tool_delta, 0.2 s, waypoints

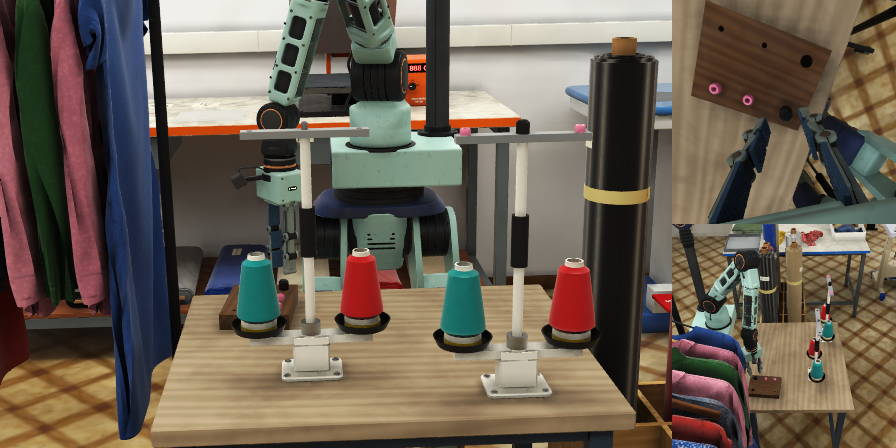R -117 564 1835, 0 100 -1, -52 1 85, 42. Base. Camera 656, -1 26 97, 100 2 0

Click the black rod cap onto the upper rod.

R500500500500500500500 B500500500
